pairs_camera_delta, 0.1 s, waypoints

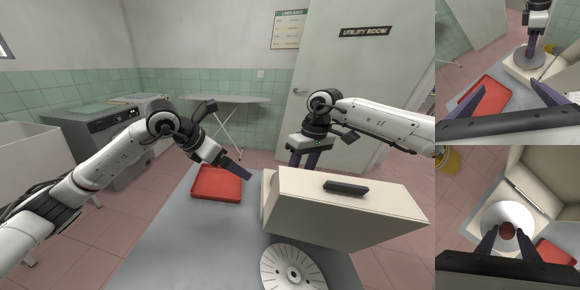R 273 116 495, 0 87 48, -96 13 -24, 54. L 46 59 462, 59 43 68, 55 41 -73, 128. Base. Camera 484, 0 -87 -49

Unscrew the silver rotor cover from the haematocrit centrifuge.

R: position x=+0 y=+2 z=+1 rotation rx=+0.1 ry=+25.0 rz=+13.9 | L: position x=+0 y=-1 z=+0 rotation rx=+0.4 ry=+0.5 rz=-0.4 | base forward=+1 left=+0 turn_left=+0.0
